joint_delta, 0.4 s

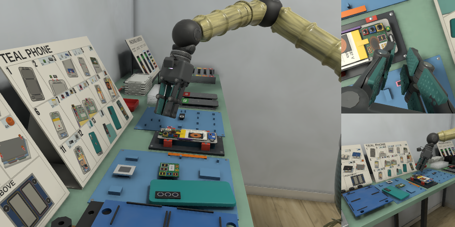R joints 118 20 73 103 -61 -54 -2, 666 177 74, 3 41 -91, 97 -22 -6, 20. Torso joints 442. Camera 309 859 338, 42 -84 -34, -89 -46 4

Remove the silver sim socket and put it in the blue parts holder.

R559452449501486516703500
